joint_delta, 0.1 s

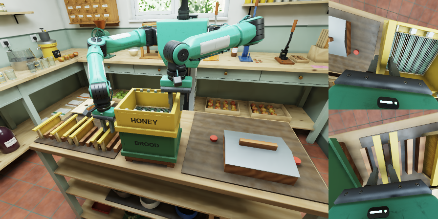R joints 90 29 -110 66 -84 70 36, 739 -241 86, 4 0 -100, 0 -100 0, 30. L joints 102 18 -105 66 -75 84 51, 725 98 254, 0 0 -100, 7 -100 0, 30. Torso joints 662. Camera 1273 218 587, -81 -25 -52, -28 96 -4

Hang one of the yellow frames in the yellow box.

R500500500499501501499470
